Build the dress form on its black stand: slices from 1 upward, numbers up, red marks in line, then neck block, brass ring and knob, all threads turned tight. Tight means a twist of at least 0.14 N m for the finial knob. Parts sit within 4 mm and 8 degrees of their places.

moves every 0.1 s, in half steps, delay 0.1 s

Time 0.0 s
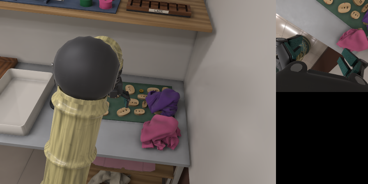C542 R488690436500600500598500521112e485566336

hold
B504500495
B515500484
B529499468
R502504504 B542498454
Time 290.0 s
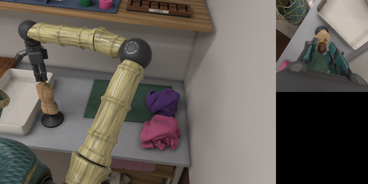C542 R400683473501600500456500590037e510614424

R500502500500394500500e515550528
R500502500500394500500
R500502500500408500500e510542521
R500500500500434500500
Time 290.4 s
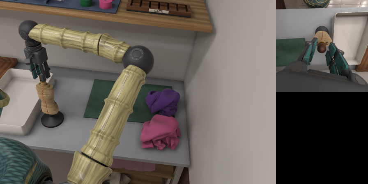C542 R401684473501600500405501530037e513625430

R500500500500462500500
R498500498500484500500
hold
hold
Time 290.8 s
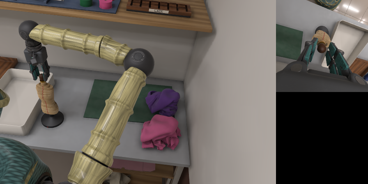C542 R401684473501600500400501506037e514629432

hold
R500498500500502500481
hold
R500500500
hold
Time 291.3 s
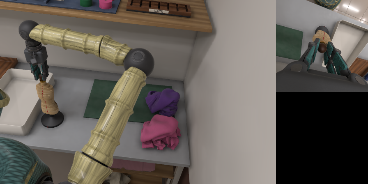C542 R401684473501600500400501507024e514629432

R498500498500508500500
R498500498500526500493e498496498
R498500498500554500504
R496500498500584500500e492466483
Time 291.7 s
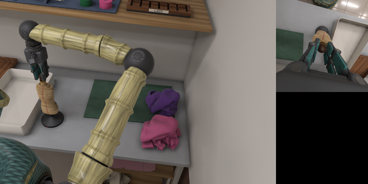C542 R401684473501600500402501521024e514628432

R496502498500602500500
R496502498500608500500e487452476
R496502500500608500500
R496502500500608500500e481452472
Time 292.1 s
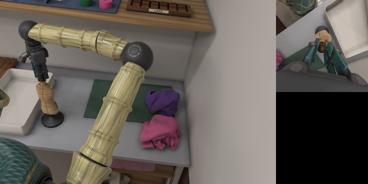C542 R401684473501600500444501583024e511619427

R496502500500608500500
R496502500500608502500e477450469
R496502500500608500500
R496502500500608500500e470448466
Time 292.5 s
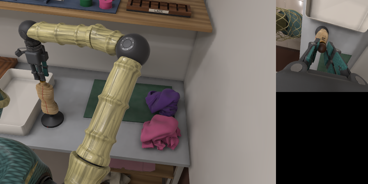C542 R401684473501600500522500597024e507608421

R496502500500610500500
R496502500500610500500e464448462
R496502500500610500500
R498502502500610500500e455448457
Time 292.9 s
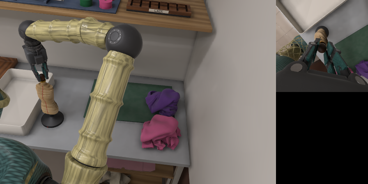C542 R401684473501600499587500549024e499596413

R498502500502608500500
R498502500502608500500e445450453
R498502500500610500500
R498502502500610500500e431454452
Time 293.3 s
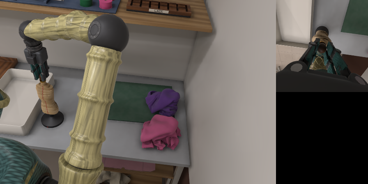C542 R401684473501600499595499469024e488585403

R498502502500610498500
R498502500500608498500e421462449
R498502500502608500500
R498502500502608500500e415470448
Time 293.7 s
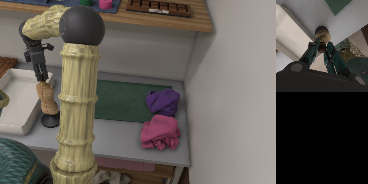C542 R401684473501600499541499409024e473576392

R498502500500610498500
R500502500500610498500e405482451
R500502500500594498500
R500500500500566498500
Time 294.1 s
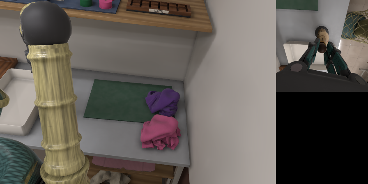C542 R401684473500600499462499408024e454570381

R500500500502538498500
hold
R500500500500502500500
hold
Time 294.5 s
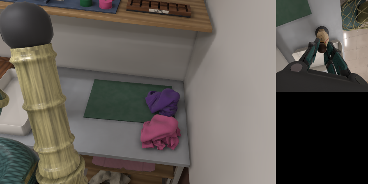C542 R401684473501600499441500420024e444570377

hold
R500500500500500500513
hold
hold
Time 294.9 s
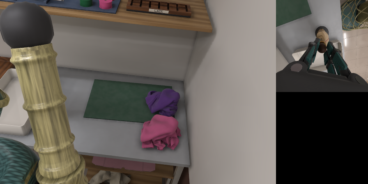C542 R401684473501600499441500420027e444570377

hold
R498500500500490500500e513500506
R498500500500474500500e529502513
R500500500500446500500
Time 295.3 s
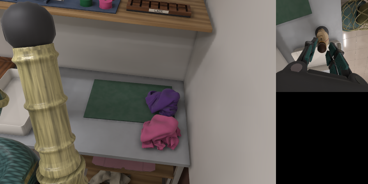C542 R400684473501600499445500416037e445570378

R502500500500416500500e574508537
R500500500500400500500
R500500502500394500500e589520550
R498500502498392500500
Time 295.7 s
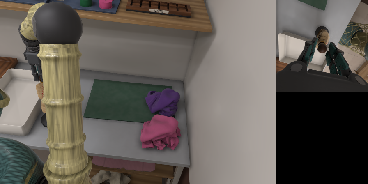C542 R401684473501600500507500400037e459572384

R498500502498392502500e584534554
R498500500500392502500e582538554
R500500500500392500500
R500500498500392500500e569546552
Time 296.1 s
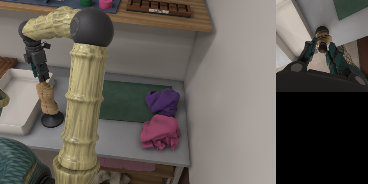C542 R400684474501600500579499438037e478578396

R496500500500392500500
R498500500500392500500e559552549
R500500498498394500500
R500502498498394500500e549556546
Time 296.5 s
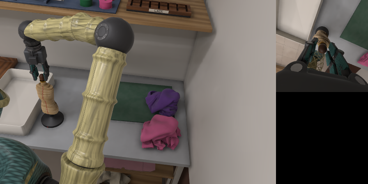C542 R400684473501600500599499516037e492589406

R498500500500392500500
R498500500500392500500e539556543
R498500498500394500500
R500502498500392500500e532556538
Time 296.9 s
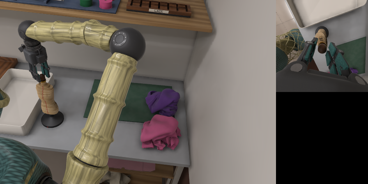C542 R400684473501600500555500583037e502601416

R500502498500392500500
R500500500498394500500e524554535
R500500498498392500500
R500502500500392500500e519554530
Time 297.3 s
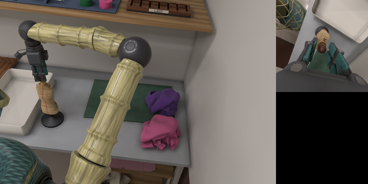C542 R400684473501600499476501597037e509612423

R500500500500392500500
R500500500500392500500e513552528
R498500498500392500500
R500502500500408500500e508542521
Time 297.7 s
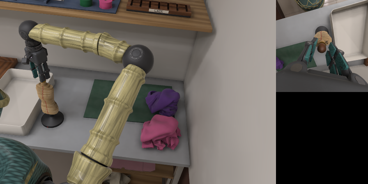C542 R401684473501600500412501548037e512624430

R500500500500434500500
R500500500500462500500
hold
hold
